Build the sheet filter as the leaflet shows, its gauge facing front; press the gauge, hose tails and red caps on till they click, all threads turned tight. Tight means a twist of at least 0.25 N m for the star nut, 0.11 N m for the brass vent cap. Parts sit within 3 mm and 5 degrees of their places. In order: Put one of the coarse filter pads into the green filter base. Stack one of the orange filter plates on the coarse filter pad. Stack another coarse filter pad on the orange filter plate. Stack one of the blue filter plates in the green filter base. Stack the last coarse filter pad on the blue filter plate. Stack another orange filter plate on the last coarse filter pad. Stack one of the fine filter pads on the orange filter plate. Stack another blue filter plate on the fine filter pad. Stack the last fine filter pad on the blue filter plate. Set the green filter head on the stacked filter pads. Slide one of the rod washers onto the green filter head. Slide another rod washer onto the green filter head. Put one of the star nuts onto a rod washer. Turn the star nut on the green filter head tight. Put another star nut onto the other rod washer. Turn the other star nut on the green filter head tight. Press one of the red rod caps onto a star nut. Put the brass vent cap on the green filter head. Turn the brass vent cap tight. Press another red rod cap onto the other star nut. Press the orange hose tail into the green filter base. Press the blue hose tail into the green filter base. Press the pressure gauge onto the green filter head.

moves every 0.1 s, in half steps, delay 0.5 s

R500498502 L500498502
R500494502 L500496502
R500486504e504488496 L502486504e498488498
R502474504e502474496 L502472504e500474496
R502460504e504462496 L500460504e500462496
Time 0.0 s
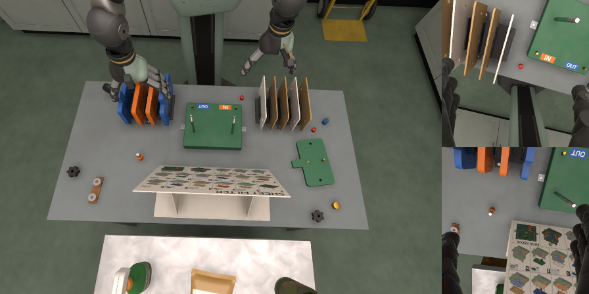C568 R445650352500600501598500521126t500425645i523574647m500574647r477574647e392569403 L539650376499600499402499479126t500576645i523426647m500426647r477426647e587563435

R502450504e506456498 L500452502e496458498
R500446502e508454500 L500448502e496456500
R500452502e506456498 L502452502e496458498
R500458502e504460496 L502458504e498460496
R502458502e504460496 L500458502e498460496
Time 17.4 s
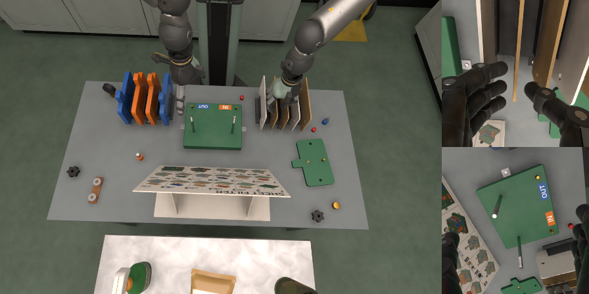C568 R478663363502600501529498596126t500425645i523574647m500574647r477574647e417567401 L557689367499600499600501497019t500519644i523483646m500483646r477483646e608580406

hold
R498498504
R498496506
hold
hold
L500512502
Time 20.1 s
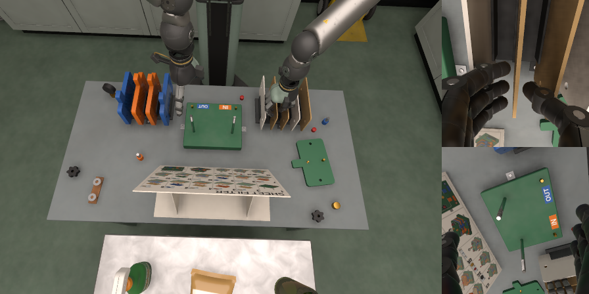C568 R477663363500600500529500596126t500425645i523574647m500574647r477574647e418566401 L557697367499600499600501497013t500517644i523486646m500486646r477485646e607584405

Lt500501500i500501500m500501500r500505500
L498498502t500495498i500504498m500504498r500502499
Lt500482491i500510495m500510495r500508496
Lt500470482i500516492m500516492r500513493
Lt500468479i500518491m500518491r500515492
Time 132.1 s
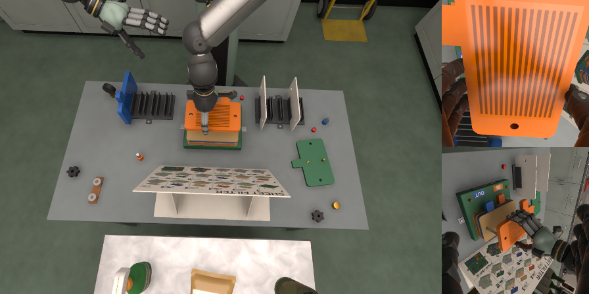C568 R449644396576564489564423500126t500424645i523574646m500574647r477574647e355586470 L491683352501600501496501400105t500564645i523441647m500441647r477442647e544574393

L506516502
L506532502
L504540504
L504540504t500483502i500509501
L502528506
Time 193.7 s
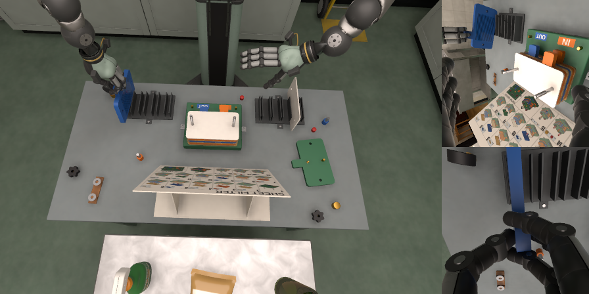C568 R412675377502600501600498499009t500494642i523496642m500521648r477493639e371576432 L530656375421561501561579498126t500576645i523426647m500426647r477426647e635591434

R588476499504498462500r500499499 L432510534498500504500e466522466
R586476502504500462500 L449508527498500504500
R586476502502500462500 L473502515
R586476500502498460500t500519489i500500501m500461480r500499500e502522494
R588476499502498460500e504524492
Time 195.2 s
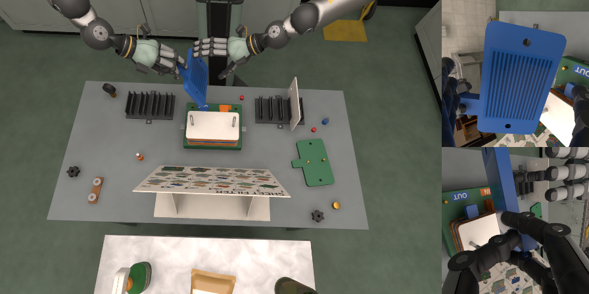C568 R471653376576564510565424497008t500497641i523494643m500523649r477489638e371585431 L495662389416555501555584498126t500576645i523426647m500426647r477426647e622601419

L468528494483500513500
Rt500517490i500501500m500459477 L470522498490500509500
L472514499
L484506501
L494502502
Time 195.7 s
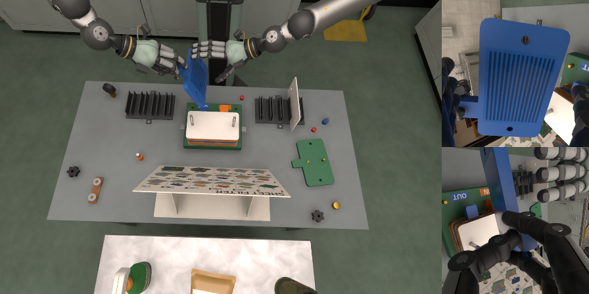C568 R471653377576564509565424497008t500497641i523495644m500523649r477489638e371587431 L492665388413550498550586492126t500576645i523426647m500426647r477426647e621605419

hold
Rt500516491i500502501
hold
L502498502
Ri500503502m500460477
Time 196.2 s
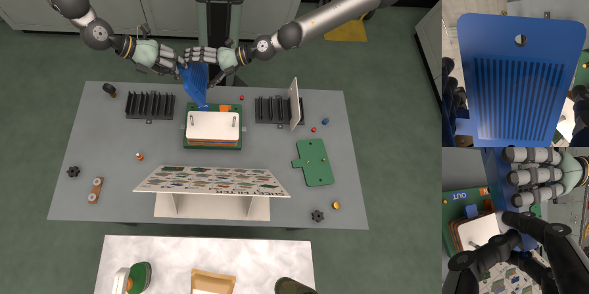C568 R471653376576564509564424497008t500497641i523495643m500523649r477489638e371587431 L485670387411545495545588486126t500576645i523426647m500426647r477426647e616612417

L504496502
hold
L502498502
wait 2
Lt500496500i500504500m500503500r500503500
Lt500493500i500507500m500507500r500507500
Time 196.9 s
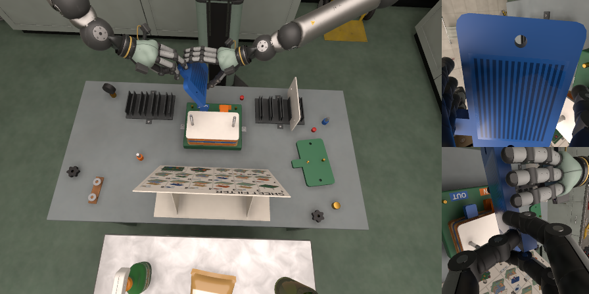C568 R471653376576564509564424497008t500497641i523496644m500523649r477489638e371587431 L485670387411545495546588486126t500576645i523426647m500426647r477426647e617612417

Rt500515492m500461478 Lt500490500i500510500m500510500r500510500
Lt500489500i500510500m500510500r500511500
Li500503500m500503500r500502500
Lt500495502i500502501m500502501r500502501
Lt500486503i500507502m500506502r500506502
Lt500474503i500514502m500513502r500514502
Lt500473502i500514502m500514502r500514502
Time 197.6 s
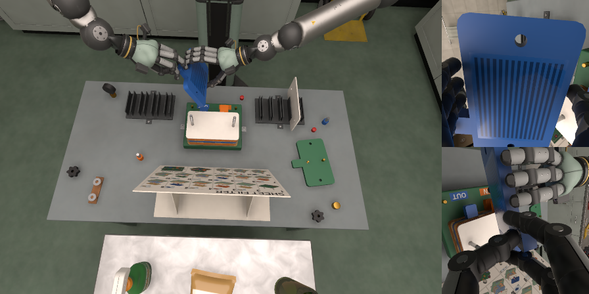C568 R471653376576564509564424497008t500497641i523496644m500523649r477489638e371587431 L485670387411545495545588486115t500568645i523435647m500435647r477435647e617612417

Lt500472500i500515501m500515501r500515501
Li500515501
hold
hold
Rt500508497i500501500m500479492 L500498502498500500500
Rt500501500i500501500m500499500
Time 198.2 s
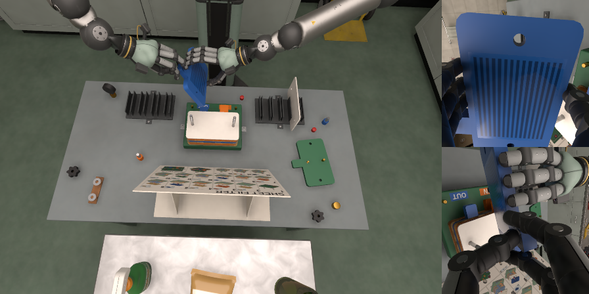C568 R471653376576564509565424497008t500497641i523496644m500523649r477489638e371587431 L485670387411545495546588486104t500561646i523439647m500440648r477440648e617612417

R502498504t500499500m500501500r500501500 L500498502500500500500
hold
Rt500499500i500502500m500499499r500502500
Rt500499499m500500499r500502500
Rt500495500i500507501m500503499r500506501
R500496502t500486502i500518502m500505498r500519506
R492482504t500479503i500526501m500506498r500522506
R480466509t500479503i500524501m500507499r500530507
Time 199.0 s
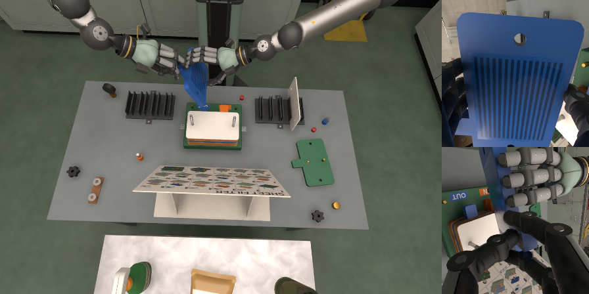C568 R471653377576564509564423497013t500495641i523497644m500525649r477490638e371587432 L485670387411545495546588486104t500562646i523440647m500440647r477440647e617612417

R463458512t500483502i500528499m500508499r500526504
R446462511t500487501i500516501m500509500r500528502 L502496502498502498500
R434476509t500488501i500511501m500511500r500517501 L507492490491512490500
R428492506t500488500i500507501m500511500r500512500 L513490475485526483500
R438498503t500487500i500508500m500512499r500509500e491488520 L514488465479536477500
R452500502t500487500i500510500m500512499r500510500 L516486463477538473500e457432450
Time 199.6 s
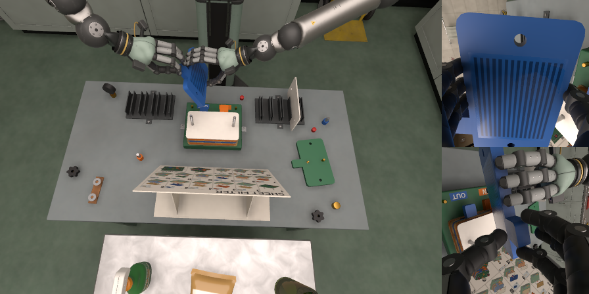C568 R469649377577564509564423497035t500478644i523519645m500531647r477511644e369586433 L485670387411545495546588486104t500562646i523440647m500440648r477440647e617612417

R474498503t500487500i500511500m500512500r500511500 L518484463477540473500
R494498504t500487500i500512500m500512500r500512500 L518484463477540473500
Rt500487500i500512500m500512500r500512500 L518486465476540471500
Rt500487500i500512500m500512500r500512500 L518488465477540473500
Rt500486500i500512500m500512500r500512500 L518490465477540473500
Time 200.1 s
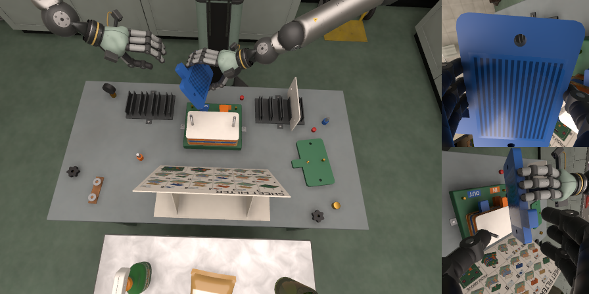C568 R452644378577564509564423497067t500461645i523538646m500546647r477538647e364583442 L487669382417555505552580470104t500562646i523440647m500440648r477440647e613605411

Rt500485500i500512500m500509500r500512500 L518494465477538473500
Rt500488500i500512500m500506500r500512500 L516496465477538473500
Rt500491500i500511500r500511500 L516502465474540471500
Rt500493500 L516508467477540473500e411448487
L518510467477538473500
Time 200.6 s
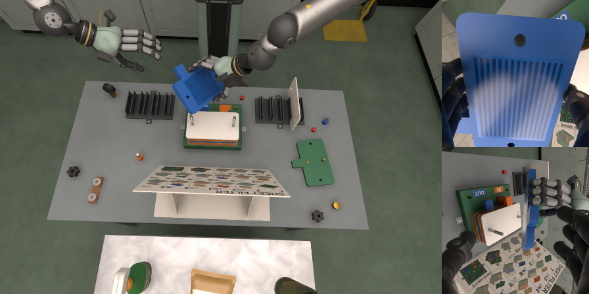C568 R449644378577564509564423497103t500443645i523555647m500564647r477555647e364582443 L492666372438577518551556435104t500562646i523440647m500440648r477440647e598586399

Ri500501500r500501500 L518514467475538473500
L518518469477538473500
L517520473479534477500
L513520475481528481500
L511526483487520487500
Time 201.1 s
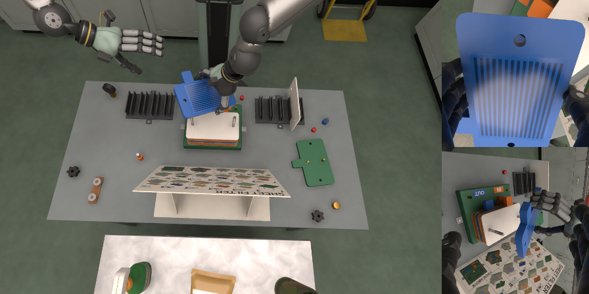C568 R448644378576564509564423497126t500426645i523573647m500574647r477573647e364582443 L497667362468593518532528410104t500562646i523440647m500440647r477440647e577571394

L508528492491514490500
L506520498
hold
hold
hold
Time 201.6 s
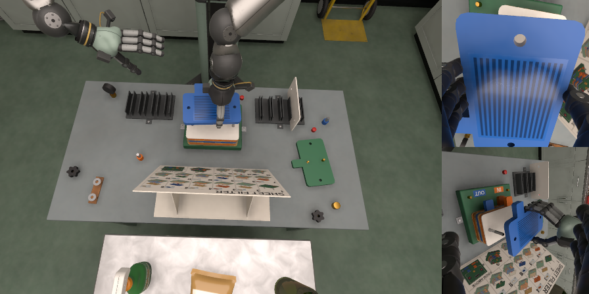C568 R448644378577564509564423497126t500424645i523574647m500574647r477574647e364581443 L501673353495600505503505400104t500562646i523440647m500440647r477440647e558565393

hold
hold
hold
R504498504
R504498504
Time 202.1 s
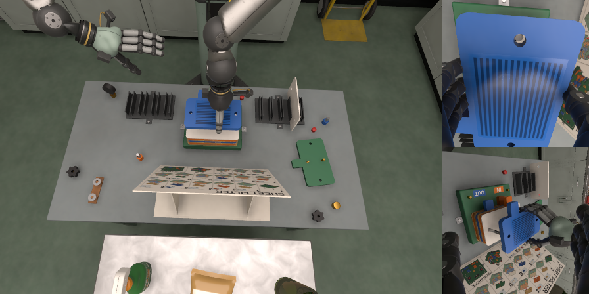C568 R449644378576564509564423497126t500424645i523574647m500574647r477574647e364581443 L502678351499600501497501400104t500562646i523440647m500440647r477440647e554567393

L502496504
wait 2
L502500502500500502500
L500504502500500504500
L500508504
L502508504
L502510502498500502500
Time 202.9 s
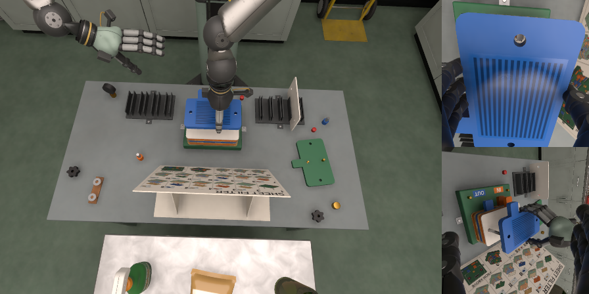C568 R449644378577564509564423497126t500424645i523574647m500574647r477574647e364582443 L502678352499600501497501400104t500562646i523440647m500440647r477440647e554567393

L502510502
hold
hold
hold
L502500504
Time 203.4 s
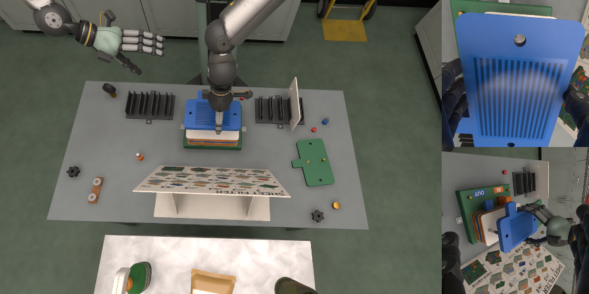C568 R449644378577564509564423497126t500424645i523574647m500574647r477574647e364582443 L502680352498600501497501400104t500562646i523440647m500440647r477440647e555569392

L502506504
L502522502e496536494
L502536502e500554492
L504534504e496540496
L502522502e492520498
L502524504
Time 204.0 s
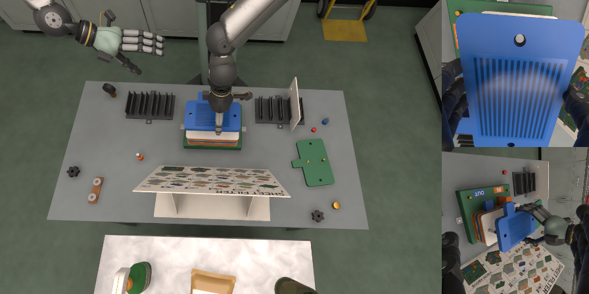C568 R449644378577564509564423497126t500424645i523574647m500574647r477574647e364582443 L502682352497600500497500400104t500562646i523440647m500440647r477440647e555570392

L500530504
L502530504
L502520502
L502510502
hold
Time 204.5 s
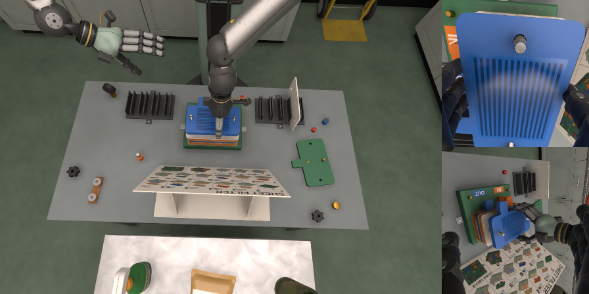C568 R449644378576564510564423497126t500424645i523574647m500574647r477574647e364582443 L502690352497600501497501400104t500562646i523440647m500440647r477440647e555578391

hold
L502498502500500500500t500479501i500511501m500510501r500510501
Lt500493501i500504500m500503500r500503500
Lt500501500i500499500m500499500r500499500
hold
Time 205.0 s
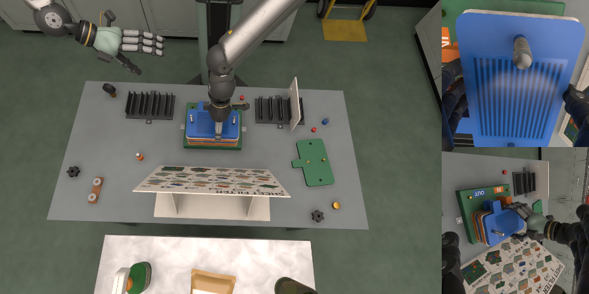C568 R449644378577564509564423497126t500424645i523574647m500574647r477574647e364581443 L502697352497600501497501400104t500562646i523440647m500440647r477440647e554583391

Lt500501500
Li500500501m500500501r500499500
Lt500502500i500497500m500497500r500497500
Lt500508500i500493500m500493500r500493500
Lt500510500i500492500m500492500r500492500
Lt500507500i500495500r500495500
Li500498500m500498500
L504494502t500496500i500501500r500501500
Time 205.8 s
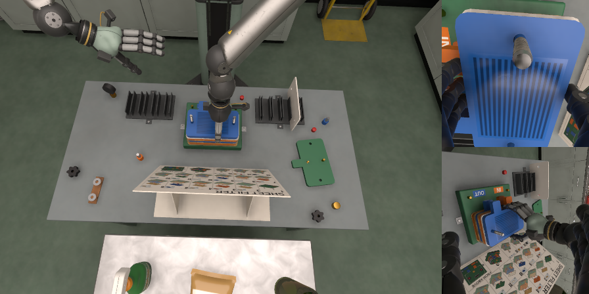C568 R449644378577564509564423497126t500424645i523574647m500574647r477574647e364581443 L502697352497600501497501400109t500564645i523437647m500437647r477437647e553583391

L504474504t500492500i500505500m500505500r500505500
L502450504t500489499i500508499m500508499r500508499
L502426504t500490499i500510499m500510499r500510499
L506412506500498500500t500492499i500510499m500510499r500510499
L527424515500486500500t500494500i500511500m500510500r500511500
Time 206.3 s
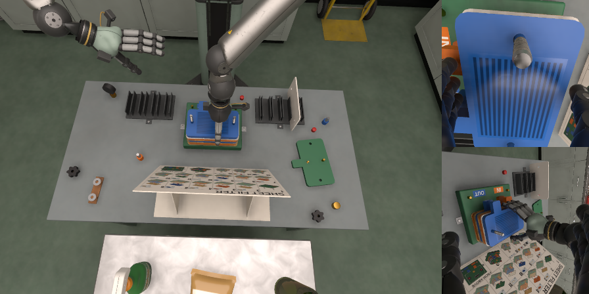C568 R449644378577564509564423497126t500424645i523574647m500574647r477574647e364581443 L502697352497600501497501400126t500573645i523429647m500429647r477429647e553583391

L547448526502474500500t500495500i500511500m500510500r500511500
L564476537502464500500t500495500i500512500m500511500r500512500
L578496542500456500500t500494500i500512500m500511500r500512500e579494510
L587504548500452500500t500492500i500512500m500512500r500512500
L587504550502450498500t500491499i500512500m500512500r500512500
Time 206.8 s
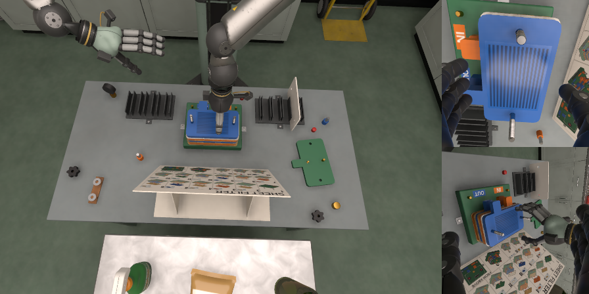C568 R449644378577564509564423497126t500424645i523574647m500574647r477574647e364581443 L503680352497600500499500400100t500560645i523442646m500442647r477442646e557573391

L589504551502448498500t500491499i500512500m500512500r500512500
L589506551502450500500t500490500i500512500m500512500r500512500
L589506551502450500500t500490500i500512500m500512500r500512500
L589506549500448498500t500490500i500512500m500512500r500512500
L589504549500448498500t500489500i500511500m500512500r500511500e576504544
